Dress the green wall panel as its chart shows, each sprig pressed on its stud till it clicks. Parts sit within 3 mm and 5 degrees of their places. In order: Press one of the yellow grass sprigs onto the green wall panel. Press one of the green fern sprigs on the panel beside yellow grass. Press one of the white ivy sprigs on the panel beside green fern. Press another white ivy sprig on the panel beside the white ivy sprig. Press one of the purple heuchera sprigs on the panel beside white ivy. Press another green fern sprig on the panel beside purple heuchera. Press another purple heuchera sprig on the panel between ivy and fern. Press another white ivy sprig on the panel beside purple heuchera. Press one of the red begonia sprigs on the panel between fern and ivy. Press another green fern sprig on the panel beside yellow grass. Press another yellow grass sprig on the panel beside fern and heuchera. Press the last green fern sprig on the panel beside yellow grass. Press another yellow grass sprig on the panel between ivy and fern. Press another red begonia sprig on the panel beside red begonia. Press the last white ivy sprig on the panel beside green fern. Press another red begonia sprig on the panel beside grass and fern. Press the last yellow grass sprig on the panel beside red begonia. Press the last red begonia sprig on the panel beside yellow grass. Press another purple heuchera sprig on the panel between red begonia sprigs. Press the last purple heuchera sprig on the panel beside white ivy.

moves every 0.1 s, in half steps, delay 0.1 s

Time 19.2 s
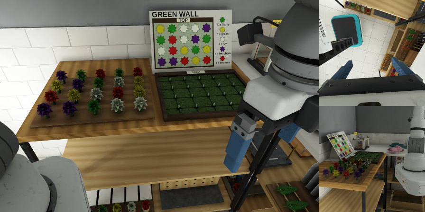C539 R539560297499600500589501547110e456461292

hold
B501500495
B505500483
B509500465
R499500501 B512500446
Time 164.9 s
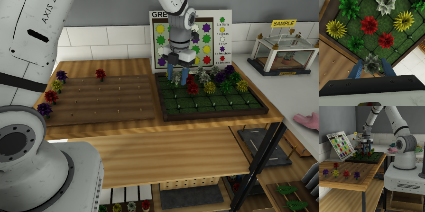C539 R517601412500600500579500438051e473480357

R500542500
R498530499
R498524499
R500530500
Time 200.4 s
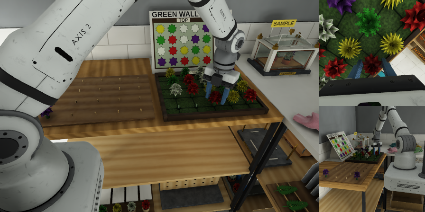C539 R554612400499600500579501438052e496496355

R501496498
hold
hold
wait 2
R500476500
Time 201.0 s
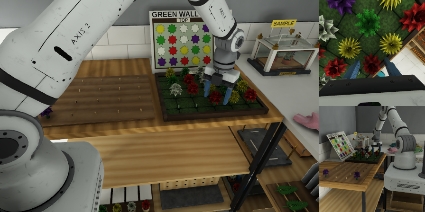C539 R554611400500600500579500438068e496496355

R495452502
R475440506
R449442513
R423458523
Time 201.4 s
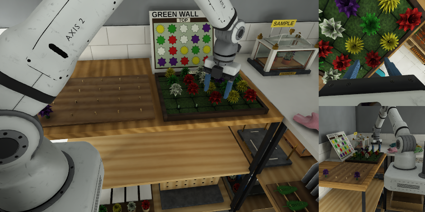C539 R552603401500600500579500438068e492491353

R401478526
R393492529
R390496529
R390498529
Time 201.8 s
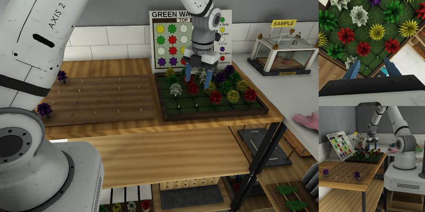C539 R532597406501600500579499438068e480482353

R390500529
R390500529
R392500530
R392500530501500503500
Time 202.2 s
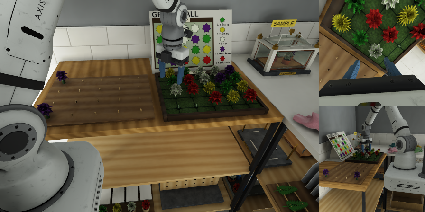C539 R505597413501600500579499438068e465476356

R390500529
R391498528
R391498528
R390500529
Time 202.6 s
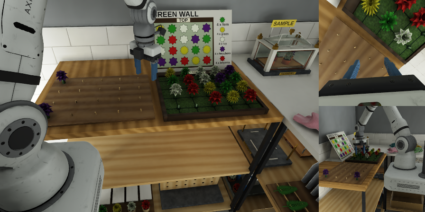C539 R484597418500600500579500438068e456474357

R390500529
R392500530
R390500529
R390500529
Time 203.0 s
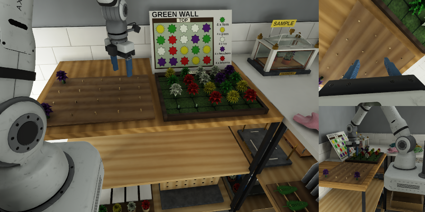C539 R461597424501600500579499438068e446473360

R390498529
R392498530
R392500530
R390500529
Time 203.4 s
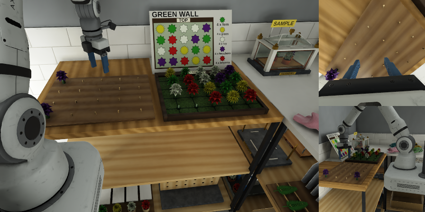C539 R437597430501600500579499438068e435474363

R390500529
R390504529
R393508529
R404514525
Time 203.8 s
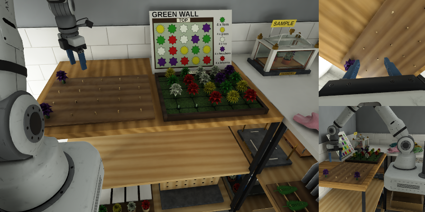C539 R413597437501600500579499438068e424478367

R419518521
R439520517
R456518512
R477510507
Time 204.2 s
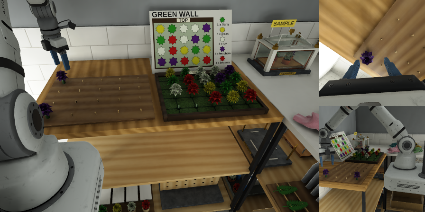C539 R395601441501600500579499438068e415484372

hold
hold
hold
R498520499
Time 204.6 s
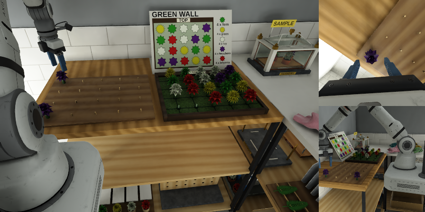C539 R392602442500600500579500438068e413485373

R498542499
R498554499
R501552498500500500492
R501538498
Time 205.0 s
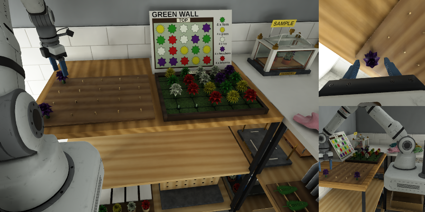C539 R392611442500600500579499438068e412490378

R500522500
R500510500
hold
hold
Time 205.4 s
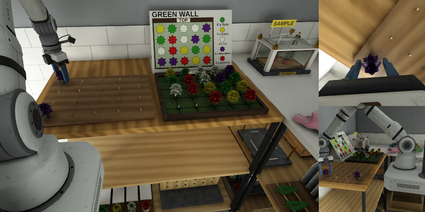C539 R392616442500600500579500438060e411491379

R500498500502500501480
hold
hold
hold
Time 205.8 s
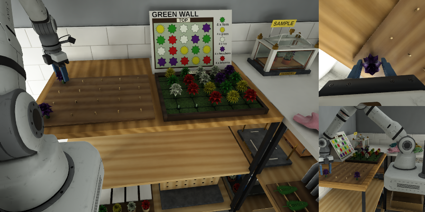C539 R392615442500600501579500438051e411491379

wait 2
R500482500
R501460498
R509440495
R519428493
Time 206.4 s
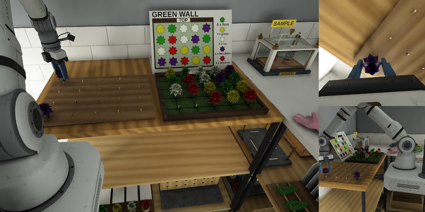C539 R392612442500600501579500438051e412489377

R539422488
R561426480
R581446475498500499500
R596470471
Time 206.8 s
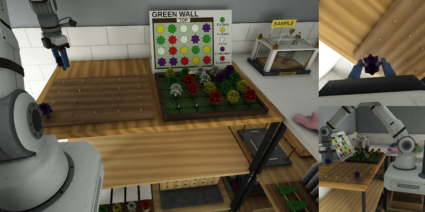C539 R402594439500600501579501438051e421477366

R601490469
R604498468
R604500468
R604500468
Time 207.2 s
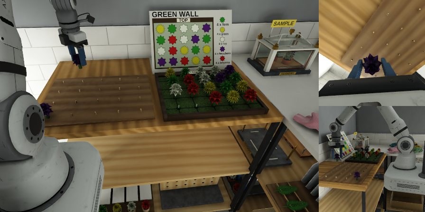C539 R424592432500600500579500438051e431473360

R602498467
R602500467
R604500468
R604500468
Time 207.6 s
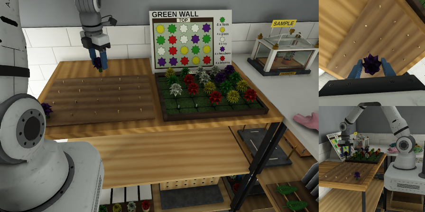C539 R444592426499600500579501438051e438471357

R602500467
R602500467
R604500468
R604498468
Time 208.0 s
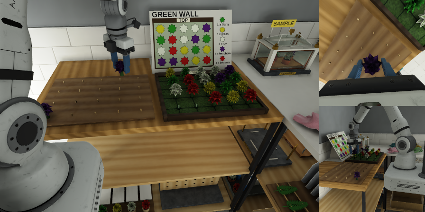C539 R469592418499600500579501438051e450470353

R604498468
R604500468
R602500467
R602500467
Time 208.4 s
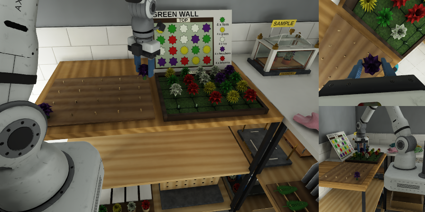C539 R489592412499600500579501438051e457471351

R604500468
R604500468
R602502467
R600502468499500497500
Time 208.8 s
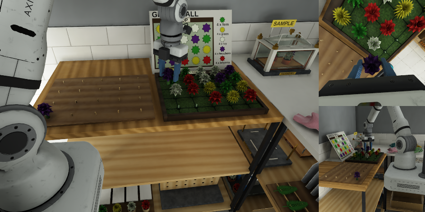C539 R512592406499600500579501438051e468474349

R591510473
R577518477
R558522481
R540520486
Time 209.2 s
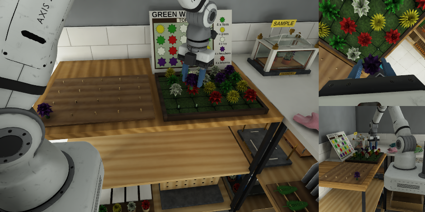C539 R533595399500600500579500438051e480480349

R520512494
hold
hold
hold
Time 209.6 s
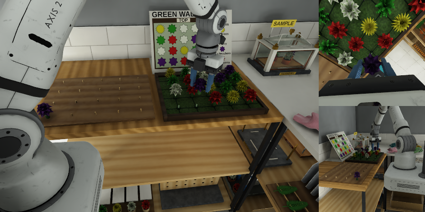C539 R537597398500600500579500438051e482481349

R500526500
R500550500
R500556500
R500542500
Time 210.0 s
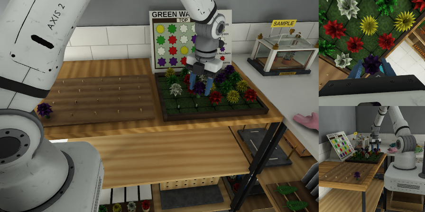C539 R537604398500600500579500438051e485485352

R500530500
R500524500
R500530500
R500536500
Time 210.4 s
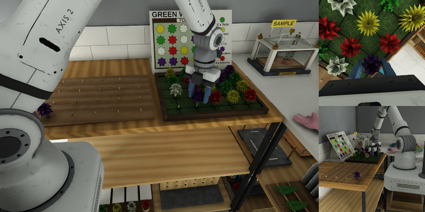C539 R537611398500600500579500438051e487488354

R500524500
hold
R502508501
R502496501
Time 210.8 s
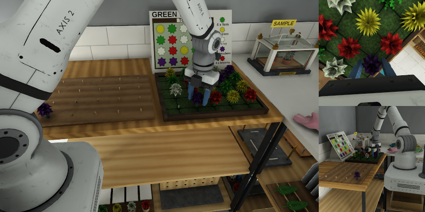C539 R537612398501600500579499438051e487488354

R502494501
hold
hold
R502494501500500500517
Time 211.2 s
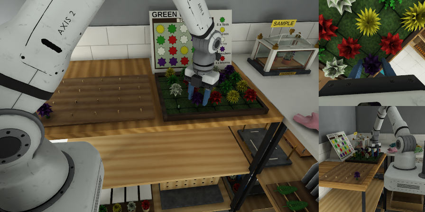C539 R537612398501600500579499438051e487488354

hold
hold
hold
hold
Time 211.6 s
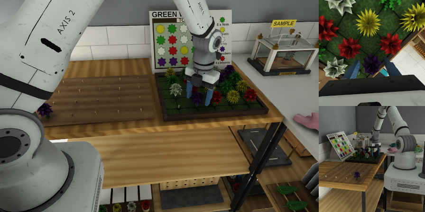C539 R537611398501600500579499438068e487488354

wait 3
R498476499
R496452500
R477440498
R452444494
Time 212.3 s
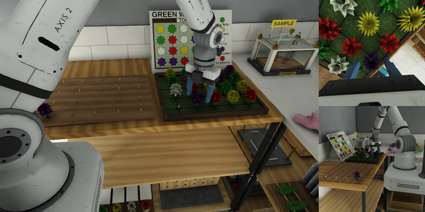C539 R536605398501600500579499438068e483483351

R422458491
R402476491
R394490489501500503500
R391498487
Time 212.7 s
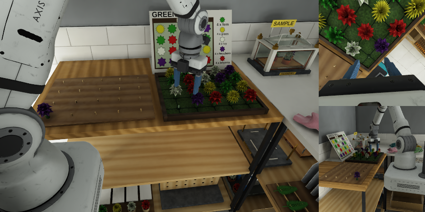C539 R521597396501600500579499438068e473475348

R390500489
R390500489
R392500490
R392500488
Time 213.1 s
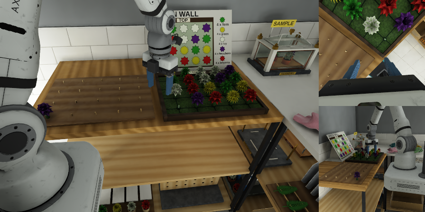C539 R495597393500600500579500438068e458467343

R390500489
R390500489
R390500489
R392500490
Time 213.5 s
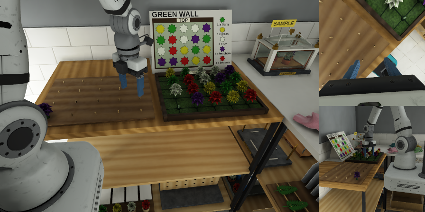C539 R471597390501600500579500438068e446464339

R392500490
R390498489
R390498489
R390500489
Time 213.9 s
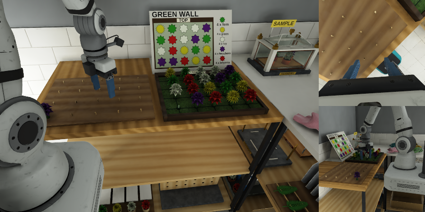C539 R450597388501600500579499438068e439462336

R389500491
R390500489
R390504489
R392508490
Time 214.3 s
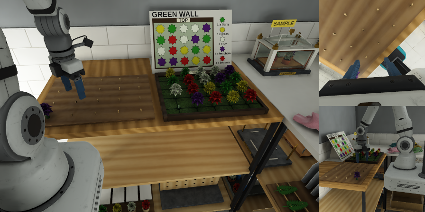C539 R424597385501600500579499438068e429461333

R401514493
R416520495
R436520496
R454518498
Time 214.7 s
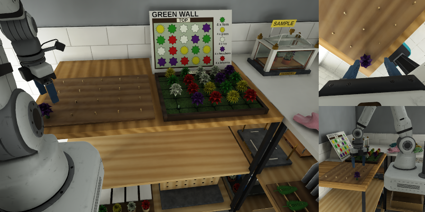C539 R404600383501600500579499438068e421463337

R476510499
hold
hold
hold
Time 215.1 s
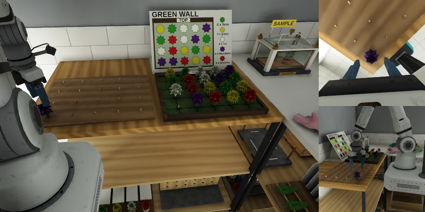C539 R400602382501600500579499438068e419464339

R500522500
R500544500
R499554502
R500552500499500502492
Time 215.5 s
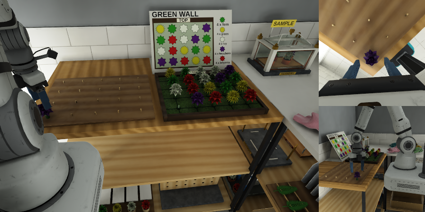C539 R400607382501600500579500438068e417466343

R501538498
R500522500
R500510500
hold
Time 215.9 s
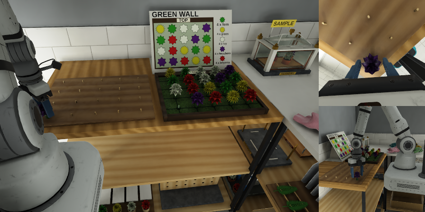C539 R400616382500600499579500438060e414470352

hold
R500498500500500500480
hold
hold
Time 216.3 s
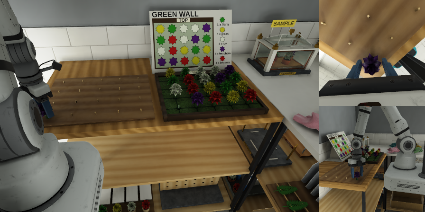C539 R400616382500600499579500438053e414470352

hold
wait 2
R500482500
R503460499
R510438498
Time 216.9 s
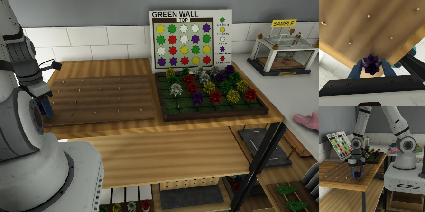C539 R400614383500600500579500438051e414469351

R520426501
R542422505501500498500
R567426508
R591448508
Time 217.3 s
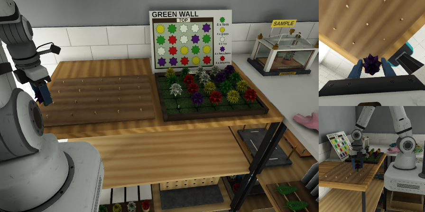C539 R406597383500600500579500439051e425461332

R604474510
R610492511
R612498512
R614502513
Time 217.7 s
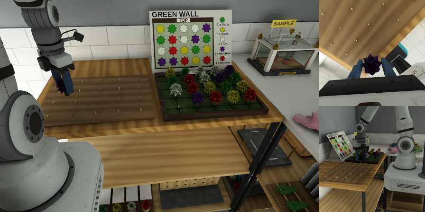C539 R429592385499600500579501438051e433460328

R614502513
R613502510
R613502510
R615502511
